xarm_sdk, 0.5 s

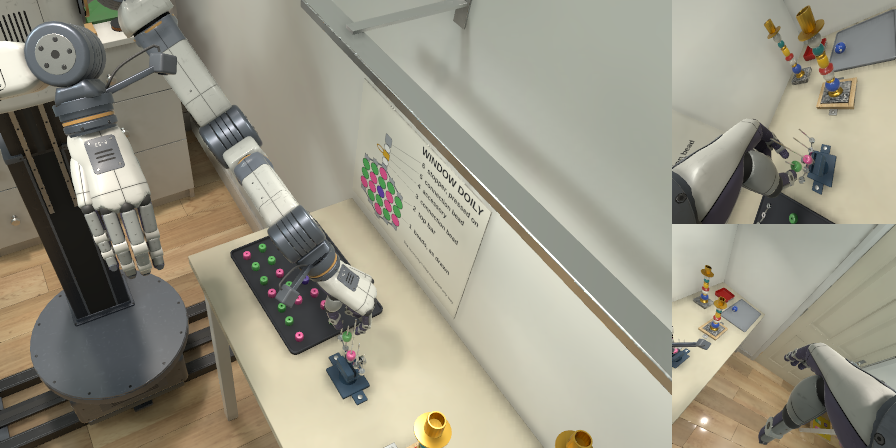R 618 91 494, 0 0 -100, 100 0 0, 96, tips 15 -12 123, 21 106 124, 4 106 125, -13 107 122, -28 104 102. L 680 387 154, 0 0 -100, -70 -72 0, 9, tips 15 -30 125, 16 -64 126, 6 -45 63, -10 -42 56, -22 -42 51. Camera 1181 33 1095, -57 35 -74, 47 88 6
right.set_servo_cartesian([618.5, 90.6, 494.1, -180.0, 0.0, 90.0])
right.set_gripper_position(850)
right.move_thumb(14.9, -12.0, 123.1)
right.move_index(21.1, 105.6, 124.2)
right.move_middle(3.9, 106.3, 125.3)
right.move_ring(-12.6, 106.7, 121.6)
right.move_little(-28.1, 104.3, 102.2)
left.set_servo_cartesian([680.0, 387.1, 154.4, 179.8, 0.0, -44.2])
left.set_gripper_position(84)
left.move_thumb(14.7, -29.6, 124.5)
left.move_index(15.6, -63.7, 125.5)
left.move_middle(6.1, -44.5, 62.6)
left.move_ring(-10.4, -42.2, 56.0)
left.move_little(-21.8, -41.6, 51.2)

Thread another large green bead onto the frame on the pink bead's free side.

right.set_servo_cartesian([618.3, 90.6, 494.2, -180.0, 0.0, 90.0])
left.set_servo_cartesian([626.7, 404.3, 140.8, 179.9, -0.1, -39.7])
left.set_gripper_position(111)
left.move_thumb(14.9, -27.8, 124.6)
left.move_index(14.6, -66.0, 125.6)
left.move_middle(6.1, -43.1, 71.2)
left.move_ring(-10.3, -40.9, 63.4)
left.move_little(-21.5, -40.1, 55.6)
